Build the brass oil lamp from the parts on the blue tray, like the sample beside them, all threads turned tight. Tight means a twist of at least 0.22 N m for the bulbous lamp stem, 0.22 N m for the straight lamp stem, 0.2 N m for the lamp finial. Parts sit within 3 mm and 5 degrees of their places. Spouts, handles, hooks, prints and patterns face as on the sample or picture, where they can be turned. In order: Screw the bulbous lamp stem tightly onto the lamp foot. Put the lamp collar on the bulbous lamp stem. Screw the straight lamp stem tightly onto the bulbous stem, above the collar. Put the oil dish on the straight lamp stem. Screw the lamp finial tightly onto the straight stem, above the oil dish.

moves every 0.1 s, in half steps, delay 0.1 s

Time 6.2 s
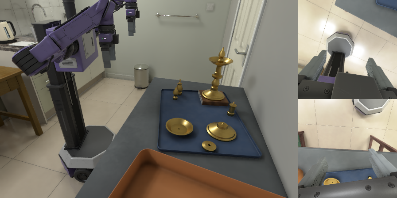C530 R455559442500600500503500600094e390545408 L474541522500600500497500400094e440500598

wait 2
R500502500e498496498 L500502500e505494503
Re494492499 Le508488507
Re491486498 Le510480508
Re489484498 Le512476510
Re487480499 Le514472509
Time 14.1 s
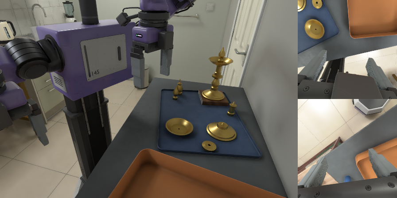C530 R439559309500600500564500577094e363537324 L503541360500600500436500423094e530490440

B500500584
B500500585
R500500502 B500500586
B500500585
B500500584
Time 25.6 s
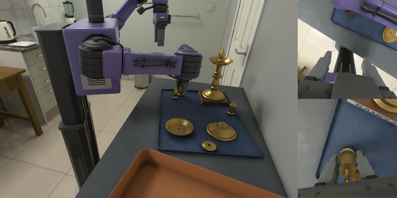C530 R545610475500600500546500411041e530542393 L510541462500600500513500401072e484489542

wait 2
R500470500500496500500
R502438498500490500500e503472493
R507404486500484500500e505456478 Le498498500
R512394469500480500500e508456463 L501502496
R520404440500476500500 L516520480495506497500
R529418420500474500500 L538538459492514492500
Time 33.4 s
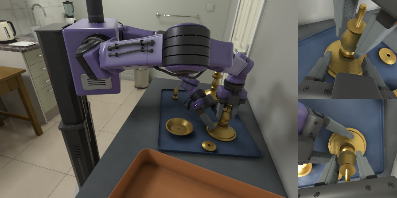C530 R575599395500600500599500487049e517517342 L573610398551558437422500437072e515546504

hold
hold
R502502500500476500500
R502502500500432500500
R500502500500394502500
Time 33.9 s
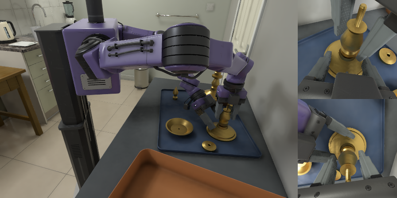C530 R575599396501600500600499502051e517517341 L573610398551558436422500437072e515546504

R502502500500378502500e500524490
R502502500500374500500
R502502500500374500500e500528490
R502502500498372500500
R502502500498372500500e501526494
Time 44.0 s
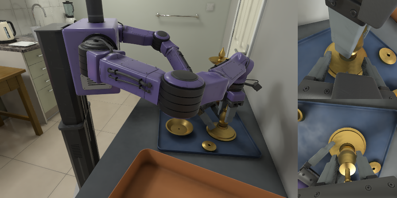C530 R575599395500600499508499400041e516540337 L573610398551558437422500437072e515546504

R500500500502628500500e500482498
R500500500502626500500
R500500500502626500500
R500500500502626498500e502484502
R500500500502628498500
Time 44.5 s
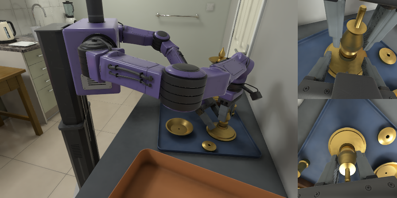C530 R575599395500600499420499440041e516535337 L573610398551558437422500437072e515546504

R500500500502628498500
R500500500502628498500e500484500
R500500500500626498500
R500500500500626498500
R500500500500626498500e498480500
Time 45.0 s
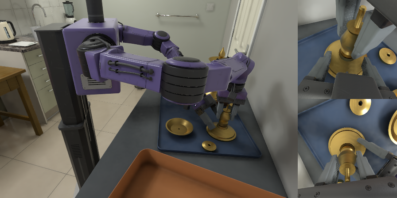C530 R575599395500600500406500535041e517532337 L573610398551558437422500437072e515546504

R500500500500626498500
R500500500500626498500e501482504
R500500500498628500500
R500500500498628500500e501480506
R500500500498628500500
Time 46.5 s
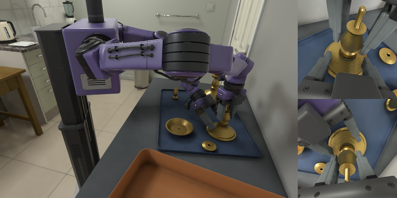C530 R575599395500600499595500531041e517519341 L573610398551558437422500437072e515546505

hold
hold
hold
R502502498500492500500
R502502500500456500500
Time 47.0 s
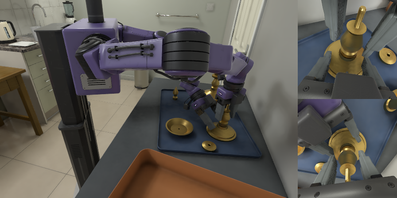C530 R575599396500600499595500531051e517519341 L573610398551558437422500437072e515547504

R502502500500414502500e501520494
R502502500500384502500
R502504498500376502500e497528488
R502502500500374500500
R502502500500374500500e501526494
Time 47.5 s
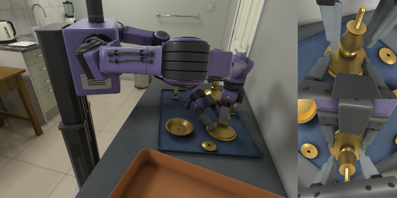C530 R575599396500600500549500587051e517523340 L573610398551558437422500437072e515546504

R502500500500374500500
R502502498500374502500e498526492
R502502498498374500500
R502502500498374500500
R500502500500374500500e499518496
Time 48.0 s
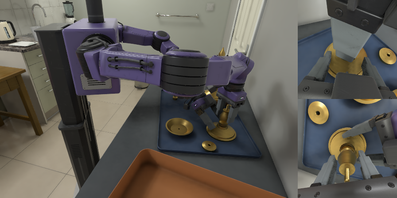C530 R575599395500600499453501588051e517528338 L573610398551558437422500437072e515546504

R502502500500374502500
R502502498500376502500e499524496
R502500500500376500500
R502502500500374500500e499524496
R502502500500374500500
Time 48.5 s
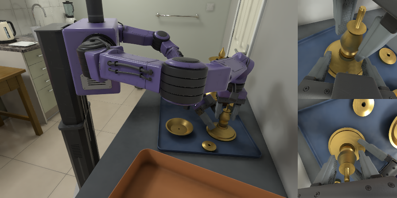C530 R575599396500600500400500498051e516533337 L573610398551558437422500437072e515546504

R502502500498374500500e500520498
R502502500498374500500
R502502500500374500500e498520498
R502500500500374502500
R502502498500374502500e498518498
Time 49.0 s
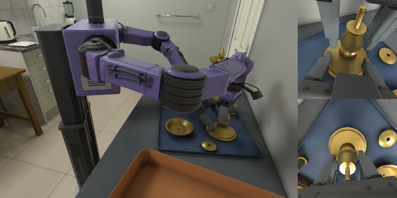C530 R575599396500600500439500420051e516536337 L573610398551558437422500437072e515547505

R502502500500374500500
R502502500500374500500e495522497
R502502500500382500500
R502502500500420500500
R502502500500462500500
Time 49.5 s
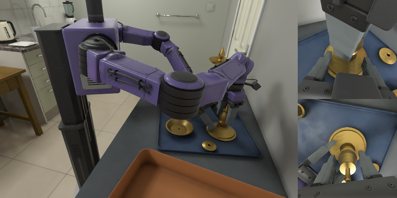C530 R575599395500600500536499407051e516541337 L573610398551558437422500437072e515546504

hold
R502500500500498500485
hold
hold
hold
R500500502500508502492
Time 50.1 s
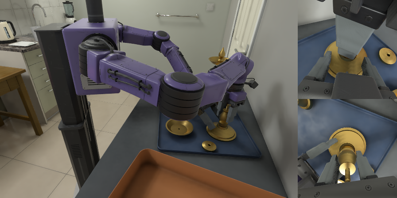C530 R575599395501600499540499409041e516541337 L573610398551558437422500437072e515546504

R500500502500546500500
R500500502502588500500e500490498
R500500502502616500500
R500500502502626500500e502490502
R500500502502628500500
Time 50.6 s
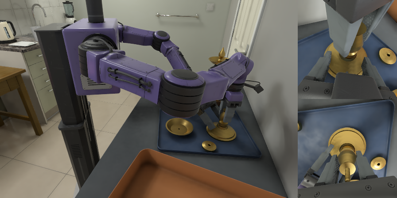C530 R575599395501600499488499401041e516539337 L573610398551558437422500437072e515546505

R500500502502628500500
R500500500502626500500e502482502
R500500500502626500500
R500500500502628500500e500486500
R500500500502628498500
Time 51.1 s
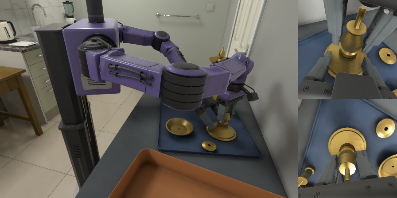C530 R575599395500600499410499456041e516535337 L573610398551558437422500437072e515546504

R500500500502628498500
R500500500502628498500e500484500
R500500500502628498500
R500500500502628498500
R500500500500626498500e498480500
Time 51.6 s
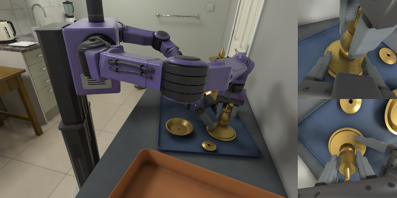C530 R575599395500600500421500561041e517530338 L573610398551558437422500437072e515546504

R500498500500626498500
R500498500500628498500e501482504
R500498500500628498500
R500498500498628500500e501480506
R498498500498626500500
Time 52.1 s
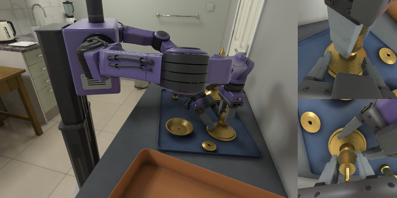C530 R576599395501600500509500600041e517526338 L573610398551558437422500437072e515546504

R498498500500628500500
R498498500500628500500e502474510
R498498502500628500500
R498498502500620500500e502480510
R500498502500582500500
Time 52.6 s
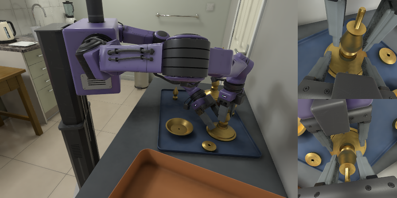C530 R575600395501600499583500555041e517521340 L573610398551558437422500437072e515546505

R500498502500540502500
hold
hold
hold
R500498502500500500510
hold
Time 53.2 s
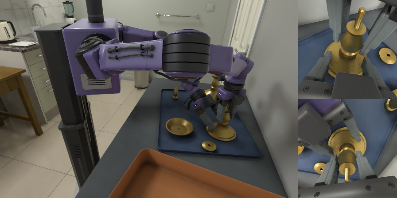C530 R575600395500600499595500531041e517520341 L573610398551558437422500437072e515546505

hold
hold
R502502498500478502500
R502502498500434502500
R502502500500396502500e498522490
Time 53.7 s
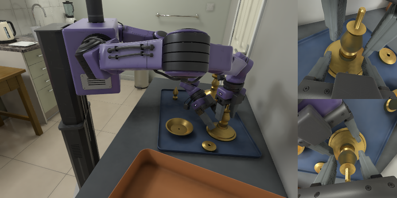C530 R575599396501600499594500535051e517519341 L573610398551558436422500437072e515546504

R502502500500378502500
R502502500500376500500e497528488
R502502498500374500500
R502502498500374500500e501526494
R502500500500374502500
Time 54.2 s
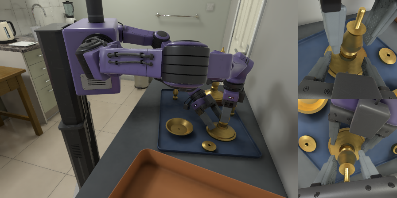C530 R575599396501600500531500595051e517525339 L573610398551558436422500437072e515546504

R502500500500374502500e499524494
R502502500500374500500
R502502500498374500500
R502502500498374500500e502520500
R502502500498374500500
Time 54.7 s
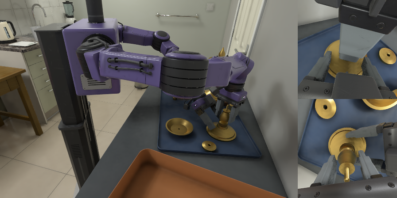C530 R575599395500600500436500577051e516529338 L573610398551558437422500437072e515546504

R502502500500376500500e499524496
R502502500500376502500
R500502500500374502500e499522496
R502502500500374500500
R502500500500374500500
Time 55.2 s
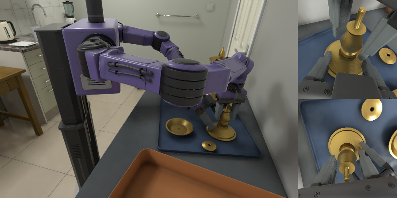C530 R575599396500600499401500488051e516534337 L573610398551558436422500437072e515546504

R502500500500374500500e498520498
R502500500500374502500
R502504498500374502500
R502502500500374500500e498518498
R502502500500374500500
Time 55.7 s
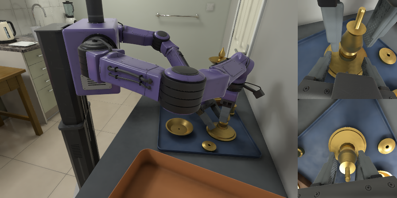C530 R575599396500600500456500410051e516538337 L573610398551558436422500437072e515546504

R502502500500374500500e498524500
R502500500500398500500
R502502500500442500500
hold
hold
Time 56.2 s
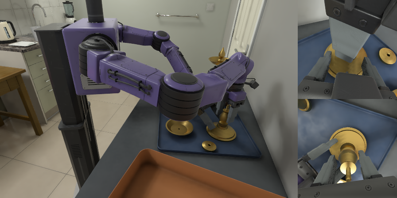C530 R575599396500600500539500408051e516542337 L573610398551558436422500437072e515546504

R502502500500500500485
hold
hold
hold
R500500500500524500500
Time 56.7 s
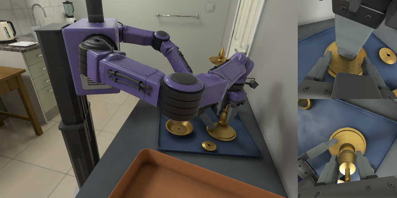C530 R575599395501600499540499408041e516542337 L573610398551558437422500437072e515546504

R500500500500568500492
R500500500500606500500e500486498
R500500500500626500500
R500500502502630500500
R500500502502630500500e502484502
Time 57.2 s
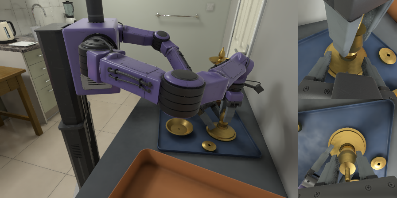C530 R575599395500600499487499401041e516539337 L573610398551558437422500437072e515546504

R500500502502630500500
R500500502502630500500
R500500502502630500500e500482500
R500500502502628498500
R500500502502628498500e500488500
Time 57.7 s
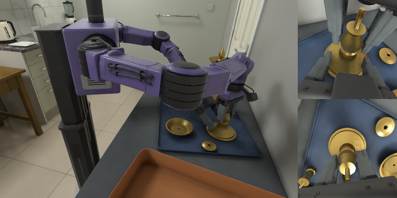C530 R575599395500600499405499470041e517534337 L573610398551558437422500437072e515546505

R500500502502628498500
R500500502502630498500
R500500502502630498500e498482498
R500500500500630498500
R500500500500628498500
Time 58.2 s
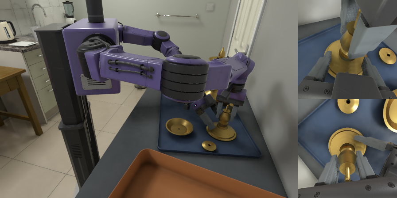C530 R575599395500600500424500565041e517530338 L573610398551558437422500437072e515546505

R500500500500628498500e501478504
R500500500498630498500
R500500500498630498500e501480506
R500500500498630500500
R500500500498628500500e502478508
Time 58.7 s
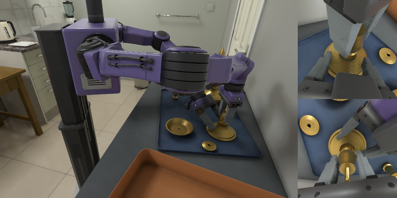C530 R575599395501600500516500599041e517525338 L573610398551558437422500437072e515546504

R500498500498628500500
R500498500500616500500e502480508
R500498500500596500500
R500498500500568500500
R500498502500546500500
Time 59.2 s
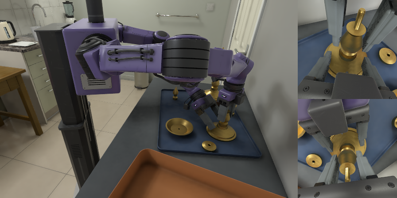C530 R575599395501600500587500550041e517520340 L573610398551558437422500437072e515546505

R500498500500530500500
R502498500500522500500
R502498500500514500500
hold
hold
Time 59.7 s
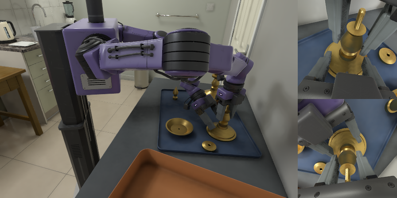C530 R575599396500600499594500533041e517519341 L573610398551558436422500438072e515546504

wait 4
R504498499
hold
hold
R504498499500504500517
hold
R502498500
hold
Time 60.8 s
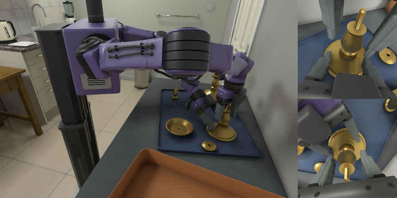C530 R576599396501600499595500531058e517519341 L573610398551558436422500438072e515546504

R500496500500496500500
R502474498500476500500e496504493
R502448500500452502500
R502430498500430502500
R499426496500420502500
